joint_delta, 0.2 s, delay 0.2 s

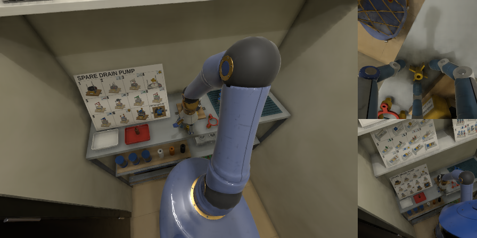R joints 14 20 18 129 -11 33 9, 403 14 20, -1 0 -100, 100 6 -1, 49, tips 0 -33 147, 28 16 147, -28 16 147. Torso joints 511. Base. Head -11 55. Camera 11 138 675, 57 -11 -81, -18 -98 0

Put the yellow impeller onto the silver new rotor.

R499504498502497494501501t500500500i500500500m500500500 B500500500
